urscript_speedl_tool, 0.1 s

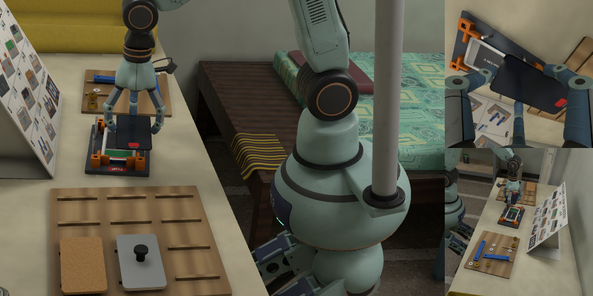R -119 732 1450, 0 100 -1, 11 -1 -99, 83, tips 0 -48 147, 45 26 147, -43 24 147. Base. Camera 837, 5 47 88, 99 -11 0

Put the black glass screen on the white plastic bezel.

speedl(in_tool([-0.058, -0.198, -0.001, 0.04, 0.02, 0.07]), a=5)
rq_move(132)
set_thumb([0.000, 0.000, 0.000])
set_index([0.000, 0.000, 0.000])
set_middle([0.000, 0.000, 0.000])
set_base([0.000, 0.000, 0.00])
